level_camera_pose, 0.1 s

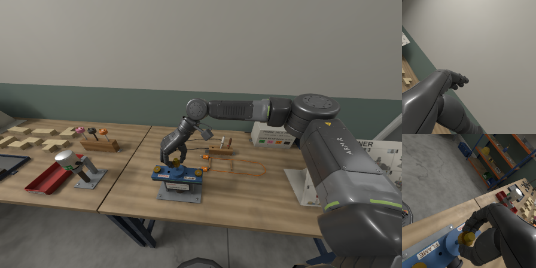R -94 404 327, 0 100 -1, -91 0 -41, 21, tips 15 26 124, 23 62 125, 6 62 125, -10 43 56, -22 42 51. L -264 -19 187, 50 8 86, 84 19 -50, 96, tips 15 12 123, 21 -106 124, 4 -106 125, -13 -107 122, -28 -104 102. Base. Head -15 38. Camera 1428, 0 63 78, 100 -1 0
R477601332500600499409500459021t500500500i500500500m500500500r500500500l500500500 L434495297550508586584519450096t500500500i500500500m500500500r500500500l500500500 B500500500 E500500

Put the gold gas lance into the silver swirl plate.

R476602332500600499409500459006t501514496i500493498m500494497r500500501
